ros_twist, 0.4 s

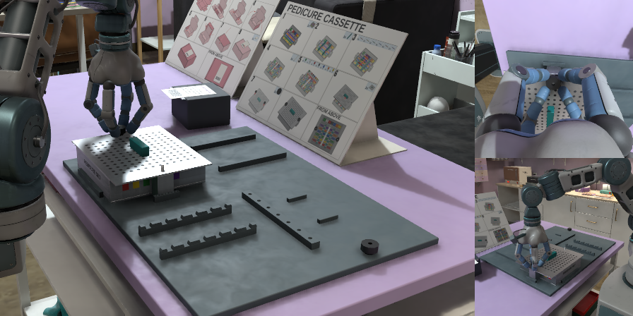R 422 187 81, 0 0 -100, 76 -65 0, 29, tips 0 -24 157, 24 0 157, 0 24 157, -24 0 157. Base. Camera -19 -1006 544, 48 79 -39, 86 -51 2

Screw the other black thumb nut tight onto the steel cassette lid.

twist: {linear: {x: 0.000, y: -0.003, z: 0.028}, angular: {x: 0.00, y: 0.00, z: 0.00}}
gripper: {position: 0.033}
thumb: {thumb_x: 0.000, thumb_y: -0.004, thumb_z: 0.000}
index: {index_x: 0.004, index_y: 0.000, index_z: 0.000}
middle: {middle_x: 0.000, middle_y: 0.003, middle_z: 0.000}
ring: {ring_x: -0.003, ring_y: 0.000, ring_z: 0.000}
cmd_vel: {linear: {x: 0.000, y: 0.000}, angular: {z: 0.000}}
